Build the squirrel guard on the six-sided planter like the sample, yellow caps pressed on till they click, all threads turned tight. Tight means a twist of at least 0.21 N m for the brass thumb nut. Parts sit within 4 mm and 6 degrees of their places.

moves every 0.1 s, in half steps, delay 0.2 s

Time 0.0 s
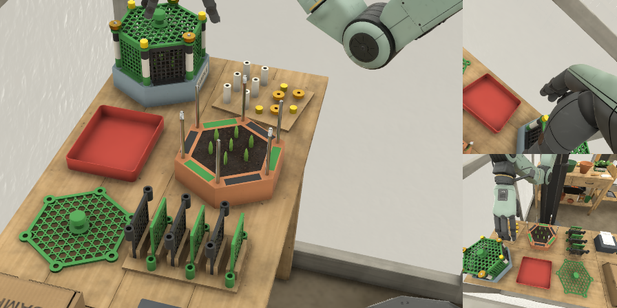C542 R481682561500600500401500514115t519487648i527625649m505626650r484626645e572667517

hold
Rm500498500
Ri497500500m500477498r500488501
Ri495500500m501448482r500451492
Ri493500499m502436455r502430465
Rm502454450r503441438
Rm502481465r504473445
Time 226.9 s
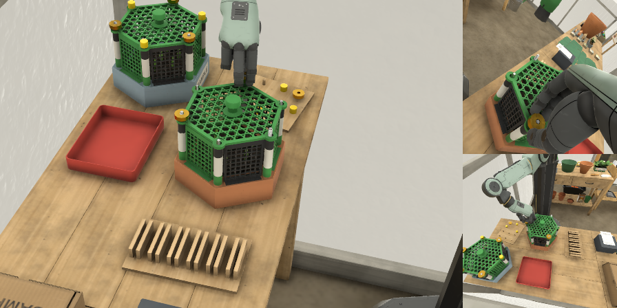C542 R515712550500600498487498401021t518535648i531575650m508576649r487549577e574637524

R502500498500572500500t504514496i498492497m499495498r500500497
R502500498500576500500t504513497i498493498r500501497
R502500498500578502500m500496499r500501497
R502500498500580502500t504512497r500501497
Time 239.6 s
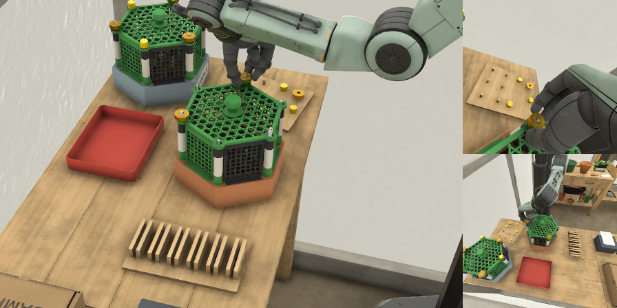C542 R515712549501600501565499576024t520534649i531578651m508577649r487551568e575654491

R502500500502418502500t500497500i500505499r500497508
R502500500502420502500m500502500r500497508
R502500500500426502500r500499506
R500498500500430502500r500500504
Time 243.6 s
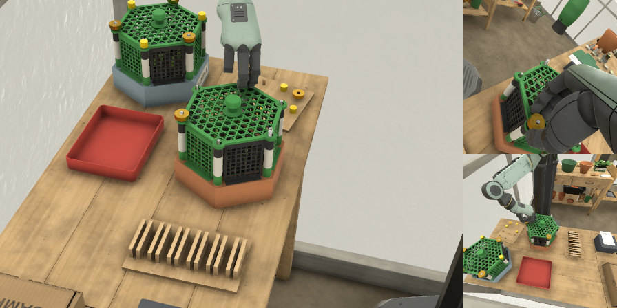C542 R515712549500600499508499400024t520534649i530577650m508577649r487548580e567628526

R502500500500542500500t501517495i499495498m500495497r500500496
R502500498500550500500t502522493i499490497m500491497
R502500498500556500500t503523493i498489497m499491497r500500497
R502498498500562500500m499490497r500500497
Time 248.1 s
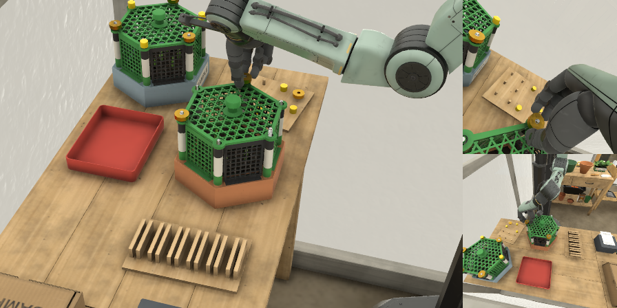C542 R515712549501600501538499593027t521533649i531580650m507578649r487552568e584660488

R500500502500424502500r500499507
R502500500500428502500r500498505
R502500500500434502500r500498504
R500500500500436502500t499500500m500501500r500499502
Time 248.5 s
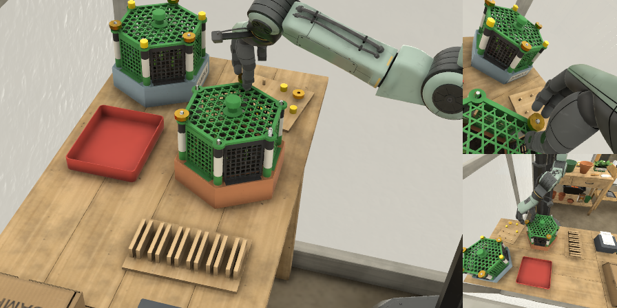C542 R515712549501600502479499598034t520529649i531583650m508583650r487550576e600668483

R500500500500438502500r500500502
R500502500498440502500
R500502502498442500500
R500500502500442500500
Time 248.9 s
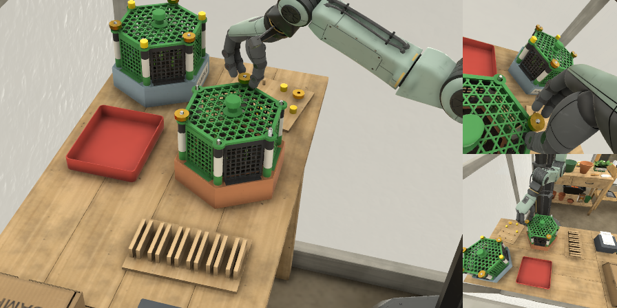C542 R515712549499600502436498576035t519529649i531583650m508583650r487548579e609670483

R500500502500442502500
R500500502498442502500
R500500500498440500500
R500500502500438500500
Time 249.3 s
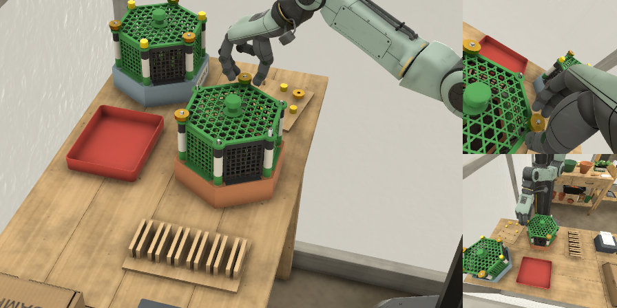C542 R515712549498600501409498541035t519529649i531583650m508584650r487549580e611670486

R500500502500434500500
R500500502498430498500
R500500500498428498500
R500500502498424498500
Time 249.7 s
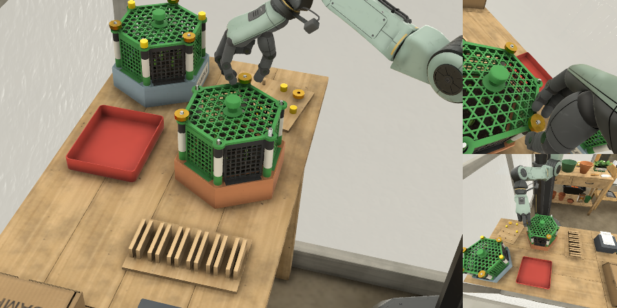C542 R515712549498600501400498492035t519529649i531583650m508584650r487549580e606667494

R500500502500422498500
R500498502500420500500
R500498500498420498500
R500498500500424498500
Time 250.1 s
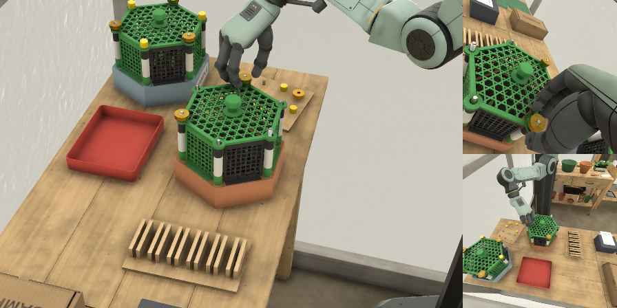C542 R515712550498600500422498438035t519529649i531583650m508584650r487549580e596659508

R500500500500430498500
R498500498500436498500
R498498498500442498500
R500498500500446498500
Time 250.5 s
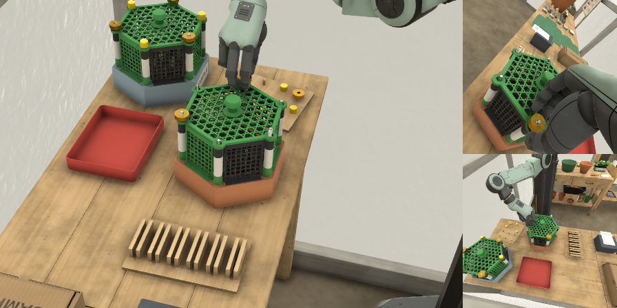C542 R515712550499600498467498405035t519529649i531583650m508584650r487549580e582646520

R500498500500456500500
R500498500502468500500
R500498498502482500500
hold
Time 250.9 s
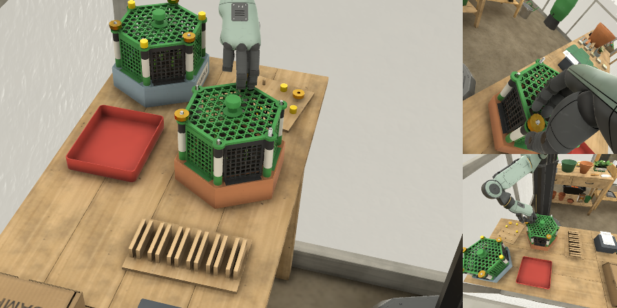C542 R515712550500600498504498400035t519529649i531583650m508584650r487549580e570631526

R502500500
hold
Rt500502500i500498500m500498500
Rt500505500i500496500m500495500
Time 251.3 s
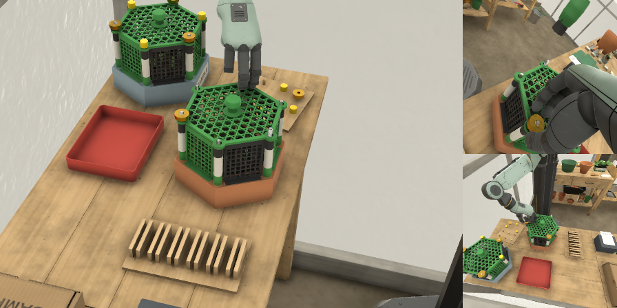C542 R515712549500600498510499400035t519529649i531583650m508584650r487549580e567628526

R500502500i500496500
Rt500504500i500495500m500495500
Rt500499500i500495500m500495500
R500500498500502500500t500503500i500499500m500499500
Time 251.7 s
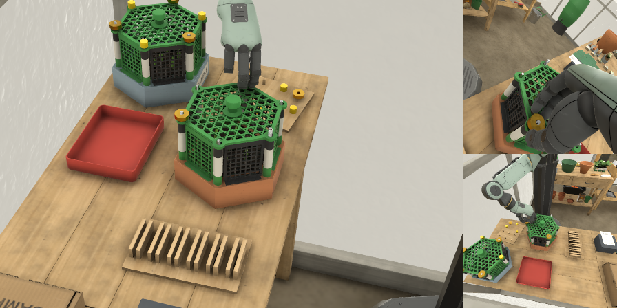C542 R515712550500600499509499400027t519533649i531579650m508579650r487549580e567628526

R500500498500508500500t501511497i499497499m500497498r500500497
R500500500500518500500t502519495i499495498m500494497r500500496
R502500500500530500500t502519495i499494498m499493497
R502498498498544500500t502519495i499492498m499491497r500500497
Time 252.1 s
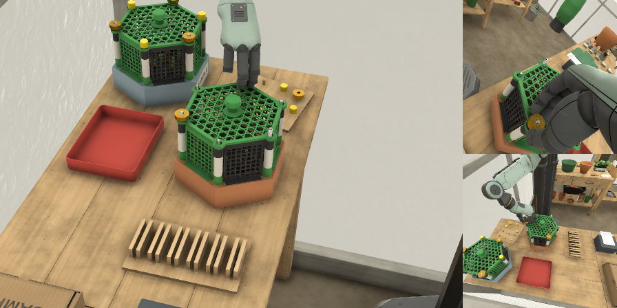C542 R515712550500600499505499400022t520534648i530576649m508576649r487549578e568629526

R501498496498554500500r500500497
R502498498500560500500t502518495i499493498r500500497
R502500498500566500500t502517495i499494498m500492497r500500497
R502500498500572502500t502514496i499495498m500493497r500501497
